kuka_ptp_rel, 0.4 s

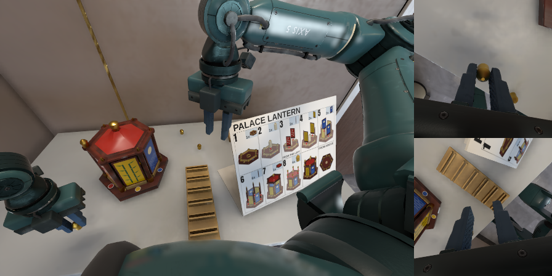R joints 113 53 -88 124 -66 99 -49, 338 -187 295, -1 0 -100, -85 -53 1, 28. L joints 105 46 -121 118 91 -68 71, 388 186 98, -1 1 -100, 3 -100 -1, 19. Torso joints 373. Base. Head -28 43. Camera 103 -39 527, 65 -34 -68, -46 -89 0

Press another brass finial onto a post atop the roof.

R: PTP_REL {A1 0.15, A2 -0.04, A3 0.10, A4 -0.13, A5 0.19, A6 0.15, A7 -0.03}
L: PTP_REL {A1 5.07, A2 -8.33, A3 7.98, A4 -10.36, A5 11.98, A6 -8.22, A7 -3.59}
L: GRIP(0.0)
SET_torso({t1 -1.5})
